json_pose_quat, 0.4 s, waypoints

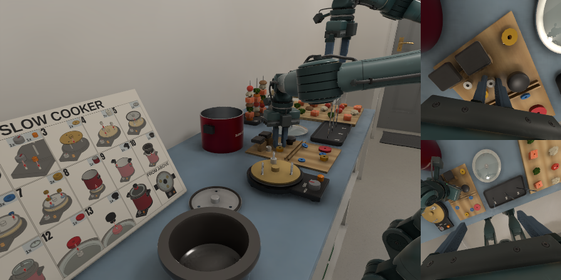R 416 27 286, 0 0 -100, 0 -100 0, 110. L 507 191 23, 0 2 -100, -60 -80 -1, 18. Base. Camera 73 949 399, 66 -64 -38, -71 -70 -4
{"right": {"position": [0.416, 0.027, 0.286], "rotation": [0.000, -1.000, 0.000, 0.000], "gripper": 0.110}, "left": {"position": [0.507, 0.191, 0.023], "rotation": [0.008, -0.949, 0.316, 0.004], "gripper": 0.018}, "base": [0.000, 0.000, 0.000]}

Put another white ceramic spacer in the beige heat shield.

{"left": {"position": [0.507, 0.191, 0.034], "gripper": 0.000}}
